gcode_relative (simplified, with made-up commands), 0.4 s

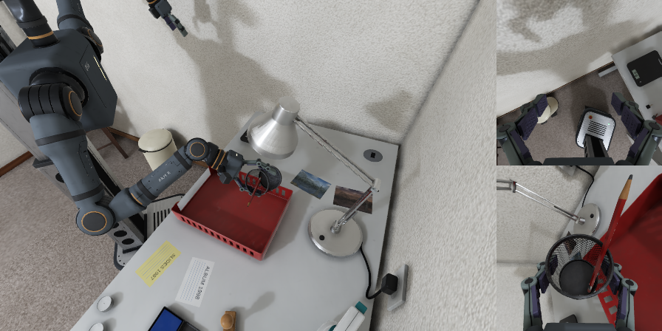R 550 -394 159, 75 -41 -52, -60 -11 -79, 77. L 424 344 402, 41 15 -90, 34 -94 0, 106. Camera 403 -836 734, 15 67 -73, 95 -29 -7

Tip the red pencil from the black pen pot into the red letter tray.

T1 G91 G1 X2.7 Y-0.9 Z-15.7 A12.8 B-8.1 C-8.4 S70.8
